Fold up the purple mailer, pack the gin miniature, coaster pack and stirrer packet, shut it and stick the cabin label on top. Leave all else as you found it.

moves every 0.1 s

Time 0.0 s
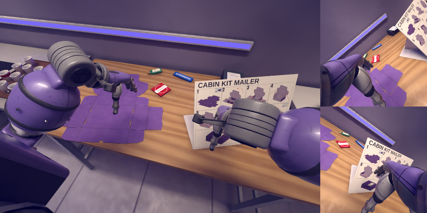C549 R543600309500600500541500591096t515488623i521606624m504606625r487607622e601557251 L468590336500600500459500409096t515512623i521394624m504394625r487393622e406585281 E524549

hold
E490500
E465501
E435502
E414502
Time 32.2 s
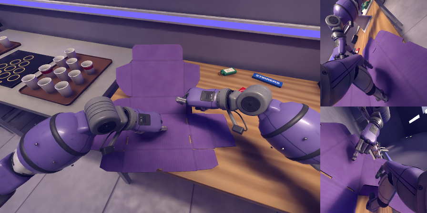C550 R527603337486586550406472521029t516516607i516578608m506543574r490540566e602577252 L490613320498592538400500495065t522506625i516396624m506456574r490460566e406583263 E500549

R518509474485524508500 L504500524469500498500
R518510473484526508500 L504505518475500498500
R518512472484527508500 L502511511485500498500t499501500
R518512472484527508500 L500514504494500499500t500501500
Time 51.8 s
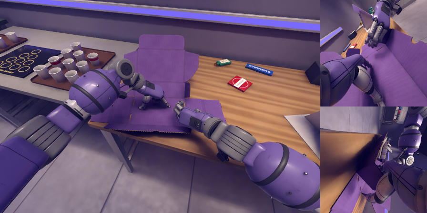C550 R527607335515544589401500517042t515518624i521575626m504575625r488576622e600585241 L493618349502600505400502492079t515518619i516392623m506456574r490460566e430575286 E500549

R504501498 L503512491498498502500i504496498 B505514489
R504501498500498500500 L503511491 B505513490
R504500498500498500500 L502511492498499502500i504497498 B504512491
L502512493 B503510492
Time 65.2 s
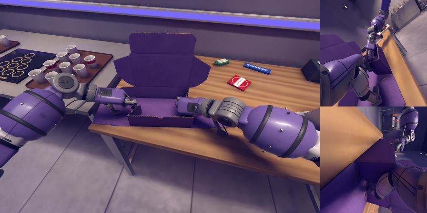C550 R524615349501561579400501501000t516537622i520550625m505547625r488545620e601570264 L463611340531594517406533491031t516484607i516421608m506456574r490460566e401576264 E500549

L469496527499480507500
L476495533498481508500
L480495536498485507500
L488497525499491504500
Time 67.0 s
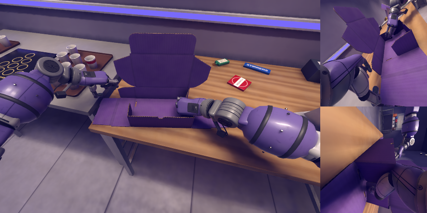C550 R524615349501561579400501501000t516537622i520550625m505547625r488545620e602570264 L442609364517596523412525460030t516484607i516422608m506456574r490460566e403570273 E500549

L513507520503500495500
L522512504504500493500
L519512486503500495500
L513508477502500497500e485512476
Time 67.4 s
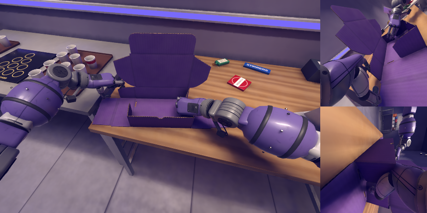C550 R524615349501561579400501501000t516537622i520550625m505547625r488545620e601570264 L449612364524593527414533462030t516484607i516422608m506456574r490460566e407574274 E500549

L509504473
L512503473
L517502475
L521501480
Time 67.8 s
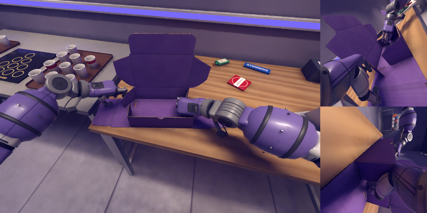C550 R524614349501561579400501501000t516537622i520550625m505547625r488545620e602570264 L454612353524593527414534462030t516484607i516422608m506456574r490460566e400576264 E500549

L525501485
L529501490
L532502495
L531501502501501501500
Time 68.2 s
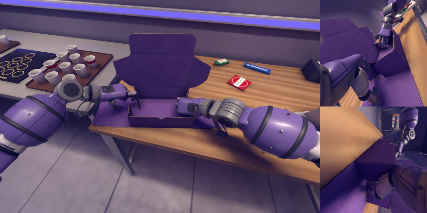C550 R524614349501561579400501501000t516537622i520550625m505547625r488545620e602570264 L465613349525593527414534462030t516484607i516423608m506456574r490460566e401579262 E500549

L529501509506501504500
L526500514512500506500
L522500518516499508500i500498499
L518499520518499509500
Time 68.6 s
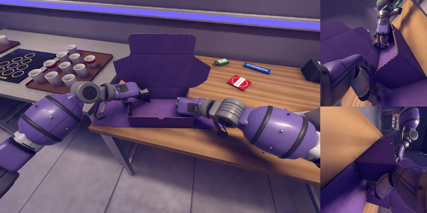C550 R524614349501561579400501501000t516537622i520550625m505547625r488545620e602570264 L475612355516589543411532467030t516484607i516422607m506456574r490460566e406581266 E500549

L514500521518498509500
L508500517514497508500i500499500
L496501499499499500500
L483502480483501492500r500500501
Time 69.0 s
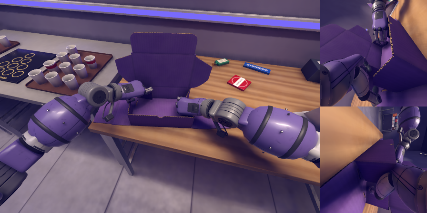C550 R524614349501561579400501501000t516537622i520550625m505547625r488544620e601570264 L476612358512585551410531469031t516484607i516421607m506456574r490460566e409583267 E500549

L473503471476502488500i499500501
L470502471477502488500
L464501479485501492500
L457502488492500497500i500501500
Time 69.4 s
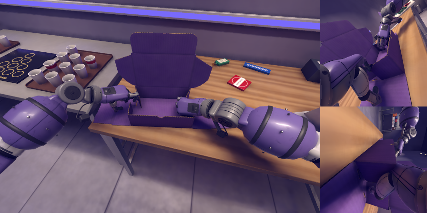C550 R524614349501561579400501501000t516537622i520550625m505547625r488544620e601570264 L463612346524593528414534462031t516484607i516421608m506456574r490460566e400578261 E500549

L447503494493496500500
L442503496489492502500
L439503497486490503500e480479492
L444503497487491503500
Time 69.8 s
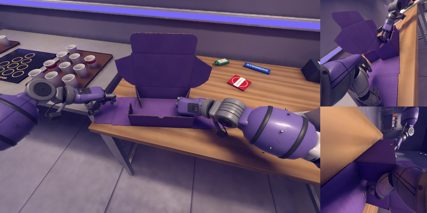C550 R524615349501561580400501501000t516537622i520550625m505547625r488544620e601570264 L439614344519597516418525449030t516484607i516422608m506456574r490460566e391572256 E500549

L464502499491494502500
L485500500
hold
L501501501500500501500
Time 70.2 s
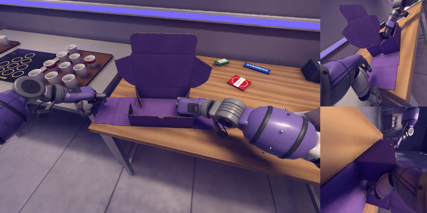C550 R524615349501561580400501501000t516537622i520550625m505547625r488544620e601570264 L433614343518598512420521444030t516484607i516422608m506456574r490460566e389569255 E500549

hold
hold
R503514501509500501500
R503513500511500500500
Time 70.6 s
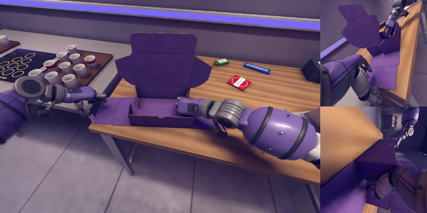C550 R524614349501559581400500501000t517537622i520550625m505547625r488545620e601571263 L433614343517598512420521444030t516484607i516422608m506456574r490460566e389569255 E500549

hold
hold
hold
hold
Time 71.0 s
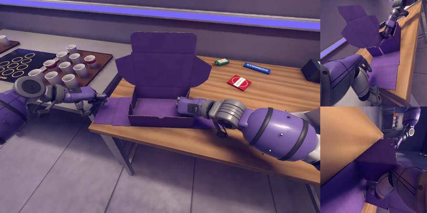C550 R524614349502559581400501501000t517537622i520550625m505547625r488545620e601571263 L433614343517598512420521444030t516484607i516422608m506456574r490460566e389569255 E500549

hold
hold
L500507503505493494500
L499513505510486488500
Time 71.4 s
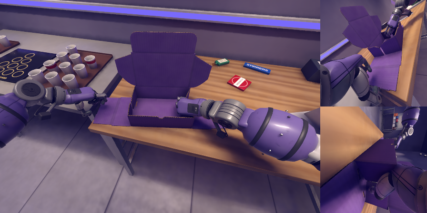C550 R524614349502559581400501501000t517537622i520550625m505547625r488545620e601571263 L433615344521596517424527441030t516484607i516422608m506456574r490460566e389570254 E500549

L498518504511485486500
L498518504510488488500
L500515503508493492500
L501509502505497496500
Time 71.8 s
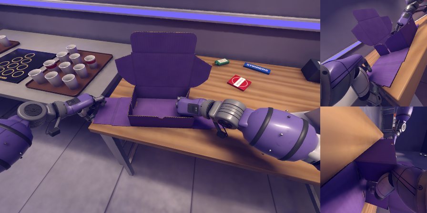C550 R524614349502559581400501501000t517537622i520550625m505547625r488545620e601571263 L433621346532589533438545436030t516484607i516422608m506456574r490460566e391578245 E500549

L504505501
L506501501501500499500
L506497501500502500500
L505493501500505500500
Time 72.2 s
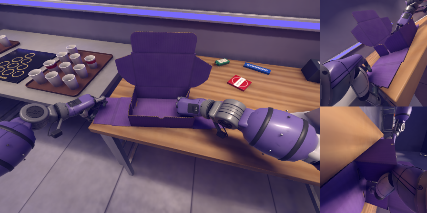C550 R524614349502559581400501501000t517537622i520550625m505547625r488545620e602571263 L434621346533588534438547437031t514485607i516422608m506456574r490460566e392580245 E500549

L506490500500508500500t501499500
L507490500500511500500t502498499
L510491500499516500500t503498499
L512493500499520500500t504498499
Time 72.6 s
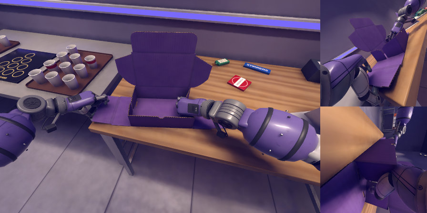C550 R524614349502559581400501501000t517537622i520550625m505547625r488545620e601571263 L437617345538588527428547450030t516484607i516422608m506456574r490460566e394579249 E500549

L512496502499522500500t503499499
L510496504499521500500
L507497504499513500500
L503498502500505500500
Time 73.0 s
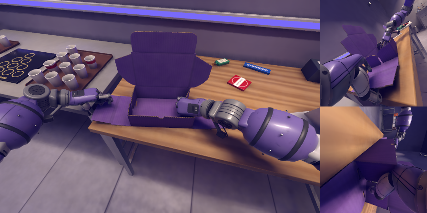C550 R524614349502559581400501501000t517537622i520550625m505547625r488545620e601571262 L441616346544588517418547467029t518483606i516422608m506456574r490460566e399578260 E500549

Lt499501500
Lt498501500
L501501501499501500500t498500500i500503500
L502501502500508500500i501505500
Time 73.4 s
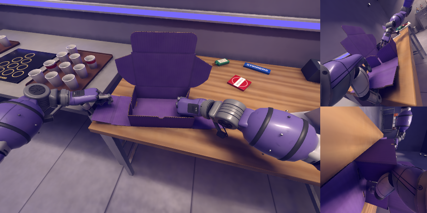C550 R524614349502559581400501501000t517537622i520550625m505547625r488545620e601571263 L441616346544588516418547469029t516483607i516424608m506456574r490460566e399578261 E500549

L503500503500514499500
L503496503501514496500i501505500
L503494502501510493500i500505500
L502493501501506492500i500505500
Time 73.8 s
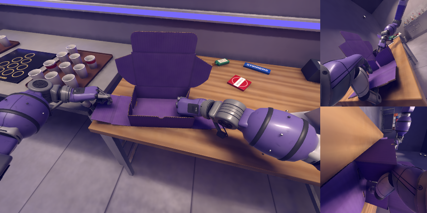C550 R524614349502559581400501501000t517537622i520550625m505547625r488545620e601571263 L442614346553584510417554484025t516483607i517430608m506456574r490460566e405576270 E500549

L502493500501504493500i500505500
L503492500501503494500i501505500
L504494500501503496500i501505500
L504494500500504497500i501505500
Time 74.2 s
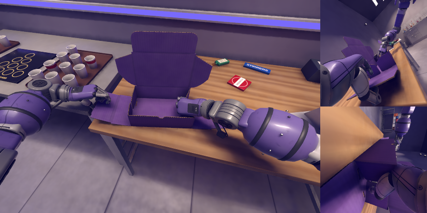C550 R524614349502559581400501501000t517537622i520550625m505547625r488545620e601571263 L443611345560580509421560489022t516483607i518436608m506456574r490460566e407575272 E500549

L504495500500504499500i500505500
L505495500500503500500i500505500
L505495500500503501500i500505500
L504494500499503502500i501505500m500500501
